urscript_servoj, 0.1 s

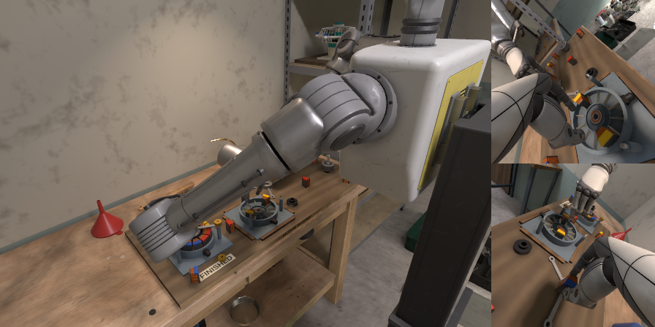R joints 84 51 -131 96 2 19 60, 552 -147 112, 1 0 -100, -5 100 0, 10, tips 16 32 134, 17 69 135, 7 48 68, -11 46 60. L joints 33 48 -66 128 40 -52 -7, 468 70 116, 21 1 -98, -9 100 -1, 23, tips 14 -23 134, 17 -78 136, 7 -47 80, -11 -43 71. Torso joints 933. Base. Camera -173 654 709, 67 -58 -47, -67 -74 -4
servoj([1.4693, 0.8880, -2.2806, 1.6670, 0.0362, 0.3334, 1.0392]) # right
rq_move(230) # right
set_thumb([0.016, 0.032, 0.134]) # right
set_index([0.017, 0.069, 0.135]) # right
set_middle([0.007, 0.048, 0.068]) # right
set_ring([-0.011, 0.046, 0.060]) # right
servoj([0.5709, 0.8389, -1.1495, 2.2301, 0.7017, -0.9138, -0.1205]) # left
rq_move(198) # left
set_thumb([0.014, -0.023, 0.134]) # left
set_index([0.017, -0.078, 0.136]) # left
set_middle([0.007, -0.047, 0.080]) # left
set_ring([-0.011, -0.043, 0.071]) # left
set_torso([0.933])
set_base([0.000, 0.000, 0.0000])

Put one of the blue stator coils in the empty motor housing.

servoj([1.5335, 0.7785, -2.3083, 1.6497, -0.0098, 0.4155, 1.0195]) # right
rq_move(255) # right
set_thumb([0.016, 0.045, 0.130]) # right
set_index([0.018, 0.056, 0.132]) # right
set_middle([0.007, 0.048, 0.067]) # right
servoj([0.6423, 0.9509, -1.1721, 2.2142, 0.9614, -0.8220, -0.2893]) # left
rq_move(199) # left
set_index([0.017, -0.077, 0.136]) # left
set_base([0.000, 0.000, 0.0002])
